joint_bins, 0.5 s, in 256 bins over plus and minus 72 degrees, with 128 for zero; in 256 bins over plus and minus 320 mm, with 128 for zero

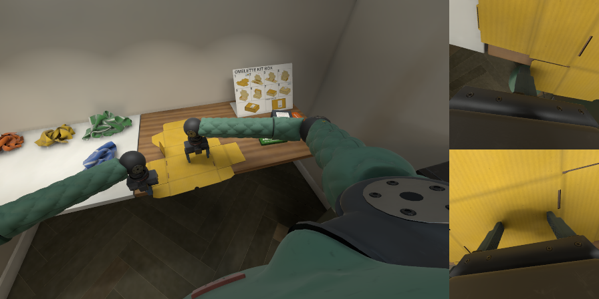R joints 55 45 -74 103 63 -86 65, 724 -204 15, 1 0 -100, -15 -99 0, 90. L joints 62 36 -88 110 63 -84 65, 642 66 12, 0 1 -100, -17 -99 0, 0. Torso joints 858. Camera 132 -39 717, 60 -33 -73, -48 -88 0

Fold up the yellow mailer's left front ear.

128 128 128 128 128 128 128 209 129 128 129 129 129 128 128 0 128
